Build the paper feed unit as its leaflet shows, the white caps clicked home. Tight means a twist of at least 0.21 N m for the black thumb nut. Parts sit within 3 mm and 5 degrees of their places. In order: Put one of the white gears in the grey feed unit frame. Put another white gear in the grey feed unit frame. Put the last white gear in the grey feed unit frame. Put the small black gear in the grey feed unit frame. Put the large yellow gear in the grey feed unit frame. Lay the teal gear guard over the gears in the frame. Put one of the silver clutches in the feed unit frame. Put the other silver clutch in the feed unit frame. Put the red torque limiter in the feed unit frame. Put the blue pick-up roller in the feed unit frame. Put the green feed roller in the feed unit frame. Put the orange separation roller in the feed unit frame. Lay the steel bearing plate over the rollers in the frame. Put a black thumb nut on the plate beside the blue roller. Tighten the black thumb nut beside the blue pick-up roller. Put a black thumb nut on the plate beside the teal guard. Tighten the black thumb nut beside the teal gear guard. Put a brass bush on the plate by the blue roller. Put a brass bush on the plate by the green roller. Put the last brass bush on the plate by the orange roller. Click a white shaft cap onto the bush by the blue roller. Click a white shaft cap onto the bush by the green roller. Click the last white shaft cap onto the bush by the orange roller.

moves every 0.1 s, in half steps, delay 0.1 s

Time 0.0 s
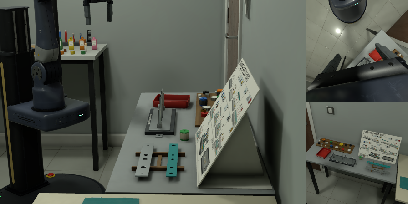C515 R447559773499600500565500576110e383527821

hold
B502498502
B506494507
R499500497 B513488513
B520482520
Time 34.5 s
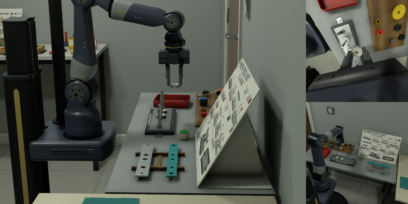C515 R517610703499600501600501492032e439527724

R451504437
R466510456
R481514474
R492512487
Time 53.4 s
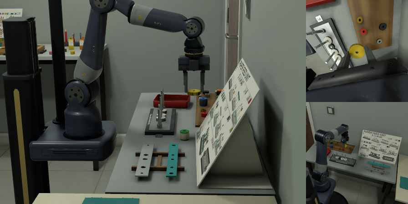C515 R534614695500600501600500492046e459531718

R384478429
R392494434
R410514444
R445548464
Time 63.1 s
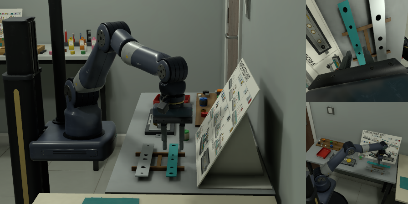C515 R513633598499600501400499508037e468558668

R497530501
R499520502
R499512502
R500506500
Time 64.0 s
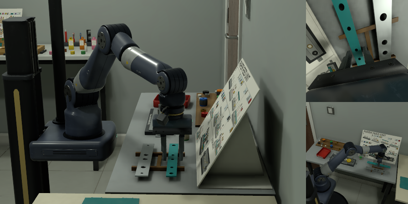C515 R512640597499600501400499508037e469560666

hold
hold
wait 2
R499492502
R499480502
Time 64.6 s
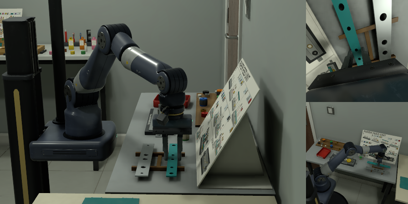C515 R512640597499600501400499508027e469560666

R499458504498504499500
R499436509500508500500
R499426521500522500500
R498430537500542500500
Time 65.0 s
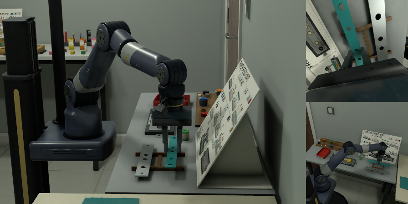C515 R512632598500600501401500511027e468557668

R495440552500556500500
R495452559502562501500
R496462557502562501500
R497468555500560500500
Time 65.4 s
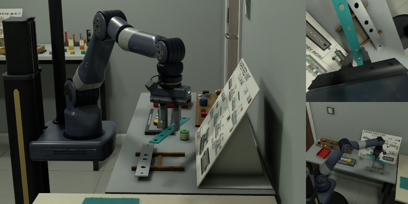C515 R512618609499600501415499552027e464547679

R496470554501560498500
R497474553501560498500
R497478553500562500500
R497482553502562501500
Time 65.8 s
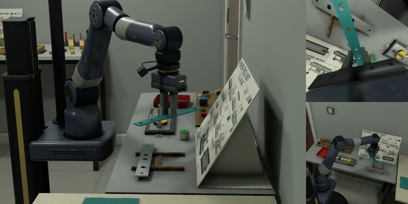C515 R511612619500600501442500581027e461541686

R497486553502562501500
R497492553500562500500
R497496553500560500500
R496498554501562498500
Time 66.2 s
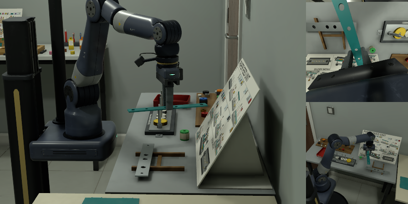C515 R510610631500600500485500599027e457536695

R497498553501562498500
R497498553500562500500
R497500553500560500500
R496500554500562500500
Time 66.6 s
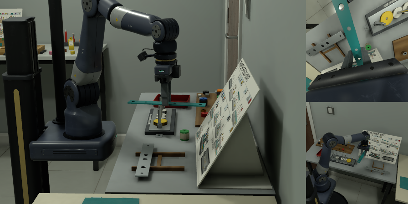C515 R510610642500600500531500595027e453532702

R497500553501562498500
R498500554501562498500
R496500557502560501500
R495500559502560501500
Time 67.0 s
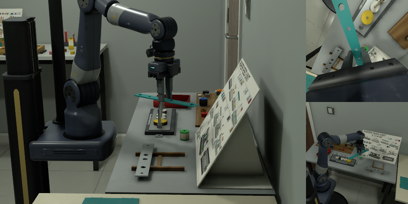C515 R509610654500600500570500571027e449530710

R497500560500560500500
R497500563501562498500
R496500569501562498500
R494500575500562500500
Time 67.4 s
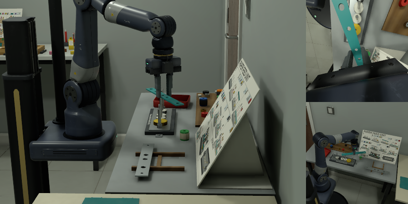C515 R508610667500600500595501533027e444528717

R495500580500552500500
R495500585502536501500
R495504580503520499500
R495510566501508498500
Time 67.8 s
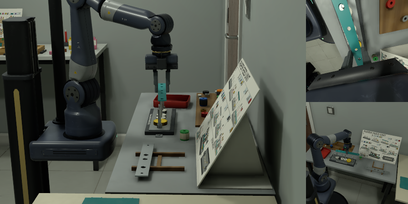C515 R507610687499600499600501494027e435527724

R498514544
R500518522
R500516507
hold
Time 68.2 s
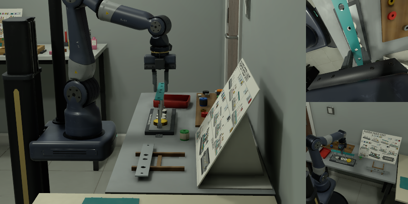C515 R506613695499600499600501492027e433527725

hold
R499500497
hold
hold
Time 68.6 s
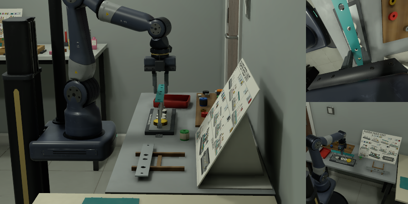C515 R506614695500600500600500492027e433527725

R499504497
R499508497
R500508500
R500506500
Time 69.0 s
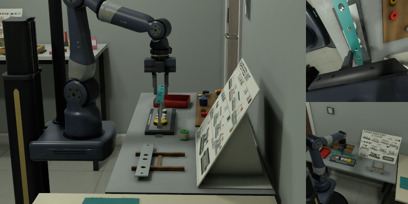C515 R506616694499600500600500492027e433527725

R500504500
R498504499
R500506500
R500506500
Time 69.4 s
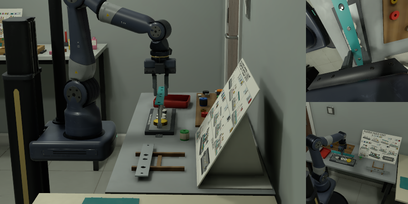C515 R506617694500600499600500492027e434527725

R500506500
hold
hold
hold
R500506500
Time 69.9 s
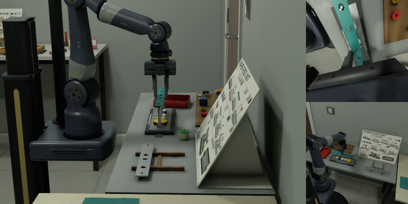C515 R506618695499600500600501492027e434527725

R500516500
R500518500
R498512499
R498508499
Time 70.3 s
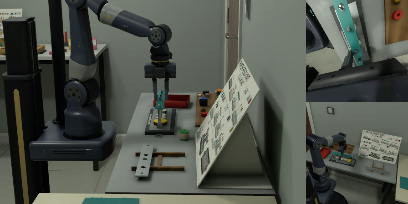C515 R507621695499600499600501492027e435527724

R500506500
R500504500
R500504500
R498506499
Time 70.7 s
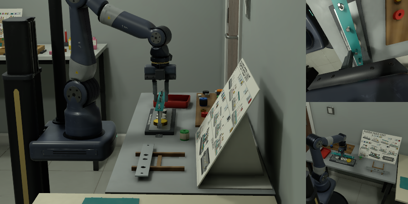C515 R506622695500600499600500492027e436527724

R500506500
R500504500
hold
hold
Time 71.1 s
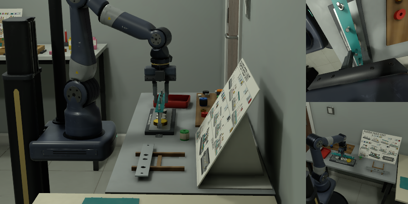C515 R506623695500600499600500492027e437527724

hold
R500516500
R500532500
R498540499
R498542499
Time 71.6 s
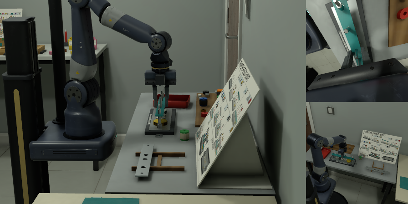C515 R507628695499600499600501492027e438527723

R500534500
R500522500
hold
R500502500
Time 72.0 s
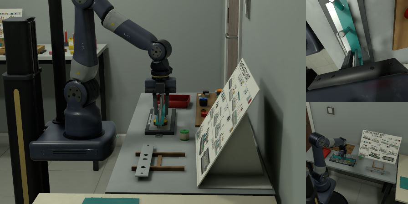C515 R506634695499600500600501492027e442527721

R500500500
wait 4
R499500497
hold
hold
R500500500
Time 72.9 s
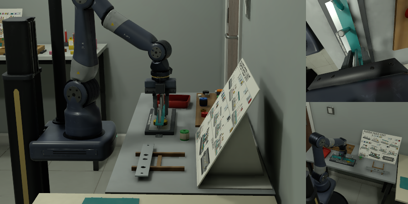C515 R506634694499600500600500492027e442527721

hold
R500500500500500500510
hold
hold
hold
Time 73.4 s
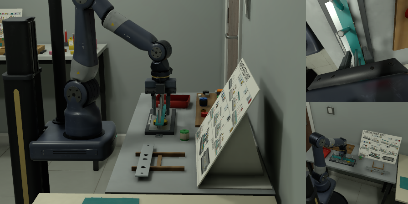C515 R506635694499600500600501492037e442528721

R500492500
R500478500
R498456499
R498432499
R504416501
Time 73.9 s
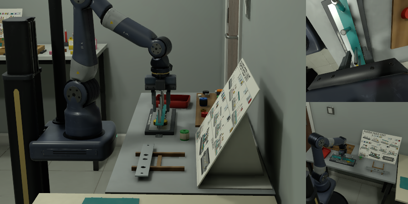C515 R506630694499600500600501492037e440527722

R513410499
R539432495
R575470492
R601508487
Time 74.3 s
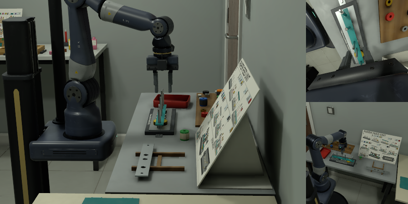C515 R510612694500600500600500492037e436527724

R614532486
R617544486
R611548487
R601546487
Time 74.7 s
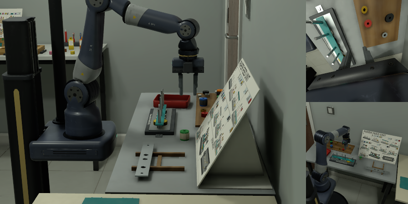C515 R534617691499600500600501492037e458531717

R589542489
R573534490
R559528493
R545520493
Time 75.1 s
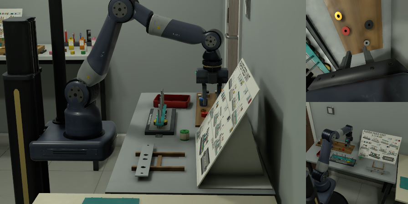C515 R553626689499600500600501492037e477540712

R529512495
R516506498
R506504499
hold
